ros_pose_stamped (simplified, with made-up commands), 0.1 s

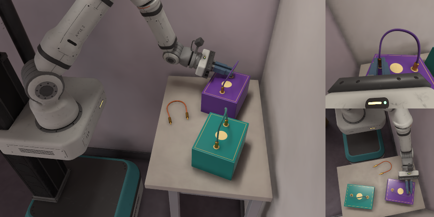R 654 248 823, 96 -12 -25, -13 -99 -2, 9. Camera 575 -630 1498, -15 69 -71, 99 15 -6
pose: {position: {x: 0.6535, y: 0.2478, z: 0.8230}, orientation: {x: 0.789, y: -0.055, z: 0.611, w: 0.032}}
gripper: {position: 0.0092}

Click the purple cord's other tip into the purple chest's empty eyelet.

pose: {position: {x: 0.6553, y: 0.2465, z: 0.8123}, orientation: {x: 0.796, y: -0.053, z: 0.602, w: 0.035}}
gripper: {position: 0.0000}
